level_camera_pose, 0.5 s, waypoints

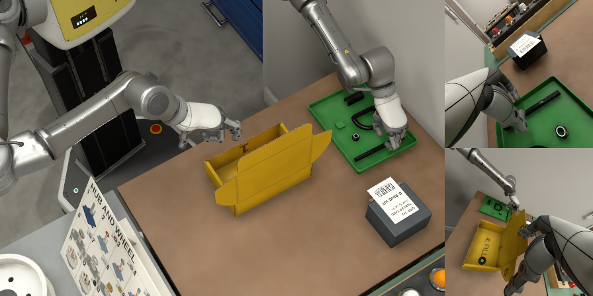R -103 1318 861, 0 100 0, 99 0 16, 104, tips 9 -10 133, 26 112 135, 7 113 135, -11 43 72. L 358 1596 1018, 0 100 0, -45 0 89, 10, tips 17 -32 122, 18 -69 124, 7 -47 80, -11 -43 71. Base. Camera 1646, -4 85 53, 100 5 0
R474830465500600500599500516104t500500500i500500500m500500500r500500500 L590899504500600500455500589010t500500500i500500500m500500500r500500500 B500500500

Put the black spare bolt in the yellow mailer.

Rm499500500 L589909506500600500455500589011
